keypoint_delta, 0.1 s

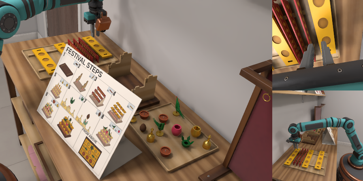R -152 666 1395, 0 100 0, 83 0 55, 18. Base. Camera 1543, 6 59 81, 100 -10 0

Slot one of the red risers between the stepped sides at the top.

R471531497 B500500500
